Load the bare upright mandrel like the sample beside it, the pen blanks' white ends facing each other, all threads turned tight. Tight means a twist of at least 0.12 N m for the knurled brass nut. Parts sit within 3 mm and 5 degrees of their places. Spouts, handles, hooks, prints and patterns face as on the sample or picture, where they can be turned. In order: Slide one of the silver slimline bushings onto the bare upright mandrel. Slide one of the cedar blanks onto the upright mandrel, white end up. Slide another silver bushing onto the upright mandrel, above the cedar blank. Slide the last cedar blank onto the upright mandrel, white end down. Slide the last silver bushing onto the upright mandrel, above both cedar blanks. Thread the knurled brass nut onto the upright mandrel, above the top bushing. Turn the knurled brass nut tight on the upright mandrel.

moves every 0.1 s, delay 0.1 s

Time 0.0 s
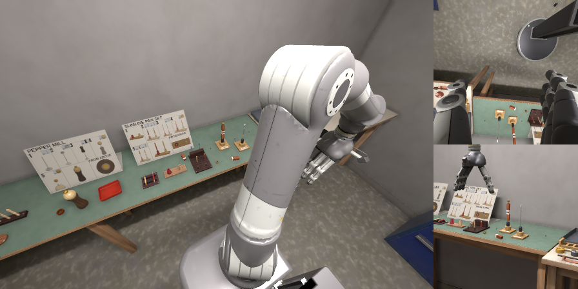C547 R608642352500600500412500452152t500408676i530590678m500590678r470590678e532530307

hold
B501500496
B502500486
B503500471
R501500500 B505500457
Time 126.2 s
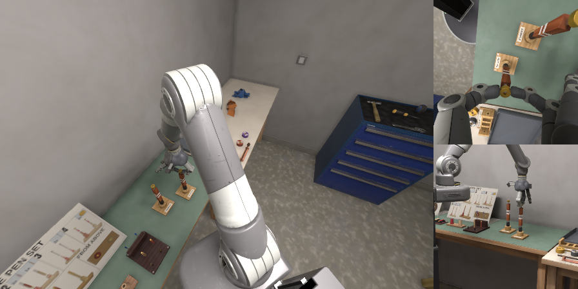C547 R452689377500600500411500545015t500479657i530616664m500517659r470618663e487544324

R501500501500549500500i500492505r500492506
R501500501500550500500i500492505r500492505
R501500500500549500500i500492505r500492505
R500500500500549500500i500492505r500492505
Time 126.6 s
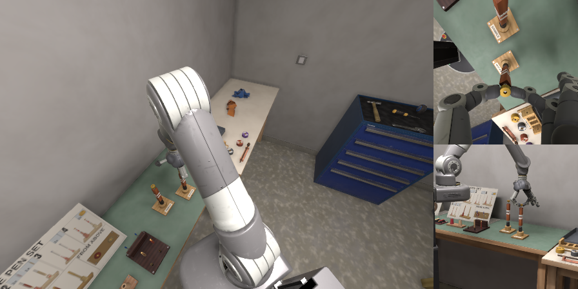C547 R453689377500600500467500594015t500479658i530607670m500517659r470608670e481544320

R498500499500549500500i500492505r500492505
R499500499500549500500t500507496i500494503r500492504
R499500500500549500500
R498500501500549500500
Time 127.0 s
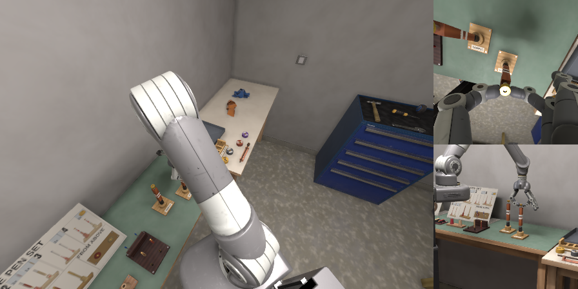C547 R453689377499600500541501591014t500479658i530599675m500516659r470599675e475545316

R498500501500549499500i500497501m500490495r500496501
R499500501500549499500
R499501501500549500500
R500501500500549500500i500498501r500499501
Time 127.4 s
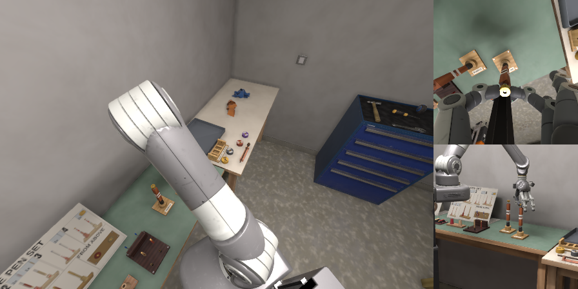C547 R453689377500600500592500539015t500479657i530596676m500516659r470595676e467548310

R500500501500549500500
R500500501500549500500
R501500500500547500500e478512486
R501500501500540500500
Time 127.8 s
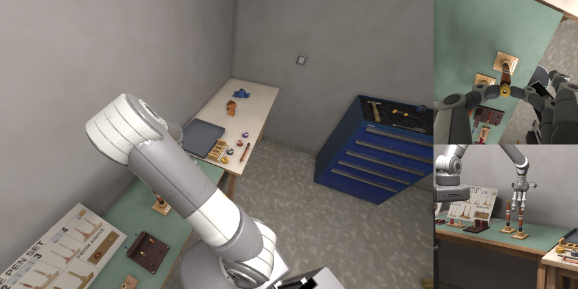C547 R453689377499600500594501466015t500478657i530595676m500517660r470595676e459552305

R501501500500530499500
R501500500500516500500
hold
hold
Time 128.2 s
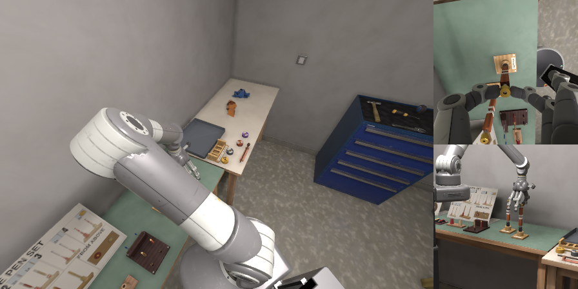C547 R453689377500600500581500441015t500478657i530595676m500517660r470594677e455555302

R501500500500508500500t500509496m500487494r500501499
R501500499500517500500t500512494m500482491
R501501499500527500500m500482490
R501501499500536500500t500514493m500481490
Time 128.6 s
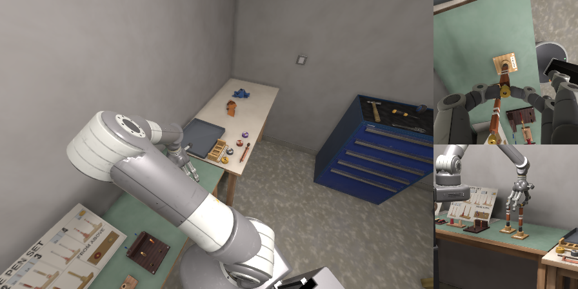C547 R453689377500600500564500423014t500479657i530595676m500516659r470595676e452557300

R500500499500540500500
R500500499500540500500r500499501
R497500498500531500500
R496500498500521500500
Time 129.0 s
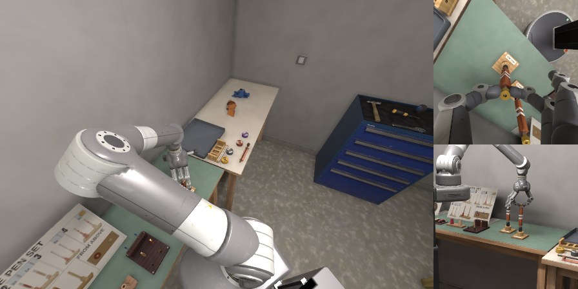C547 R454689377500600500513500401012t500480657i530595676m500515659r470595676e445563296

R495500498500511501500
hold
hold
R494499499t500509495m500486493
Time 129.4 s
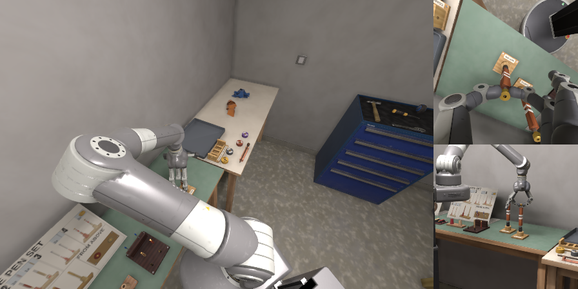C547 R454689377500600500503500400011t500481657i530595676m500515659r470594677e444564295

R494498499t500503499m500495498
R494496499t500499500m500501500
R495493499t500498500m500502500
R496488499t500497499m500502499
R498483499t500497499m500503499
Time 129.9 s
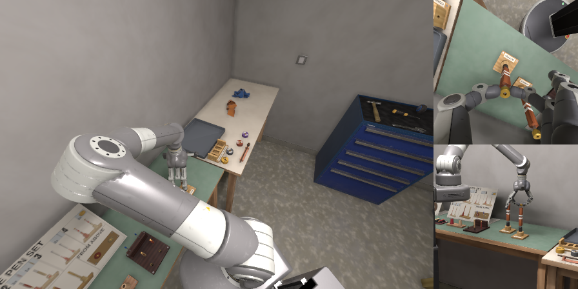C547 R453687377499600500503500400017t500478658i530595676m500518660r470594677e445563294

R501477500t500488501i500514492m500512500r500515492
R505472500t500488500i500519489m500514500r500517491
R510469501i500520488r500517490
R515469501i500518488r500516489
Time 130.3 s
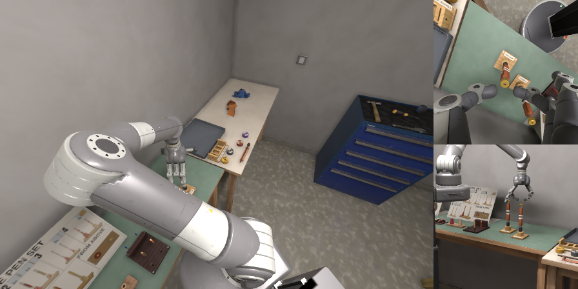C547 R454676377499600500503500400037t500468658i530608669m500529660r470608670e450556291

R519472501t500497501i500512491r500514490
R523477502t500499501i500508493r500511491
R523483502i500503497
R521488502i500505496m500501500r500503497
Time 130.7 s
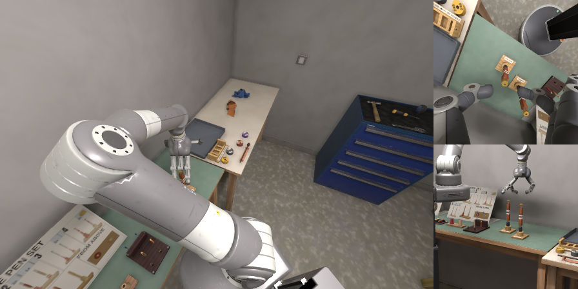C547 R463664377499600500504500400044t500465658i530621661m500532660r470622660e456549289

R514492501i500505496r500505496
R508496501
R504498500
R501500500r500501499
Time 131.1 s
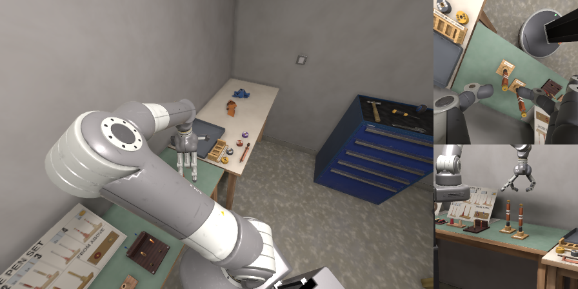C547 R469661378499600500503500400045t500465658i530624658m500533660r470624657e458548290

hold
R500500500
hold
hold
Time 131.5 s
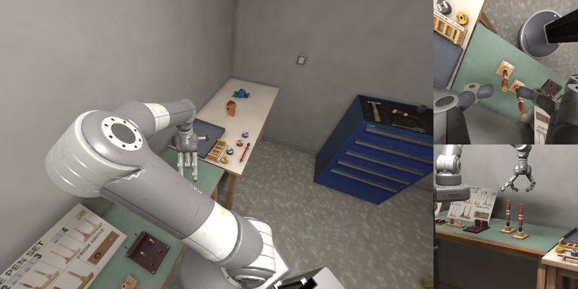C547 R469661378500600500503500400045t500465658i530623658m500533660r470625657e458548290

hold
hold
hold
hold
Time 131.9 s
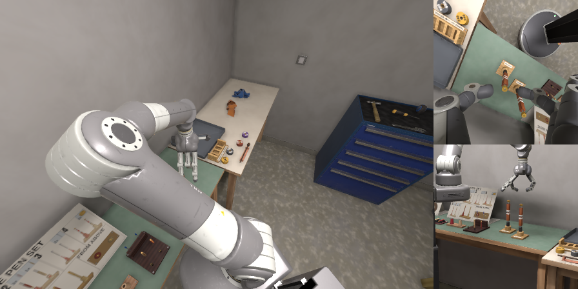C547 R469661378500600500503500400045t500465658i530623658m500533660r470625657e458548290

hold
hold
hold
hold
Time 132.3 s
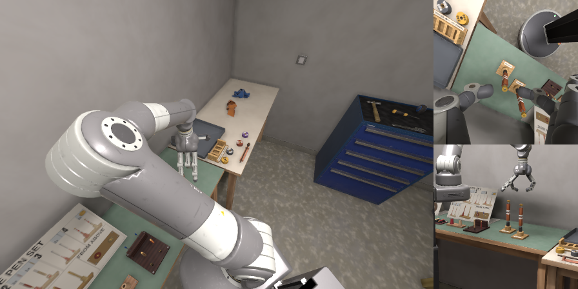C547 R469661378500600500503500400045t500465658i530623658m500533660r470625657e458548290

done
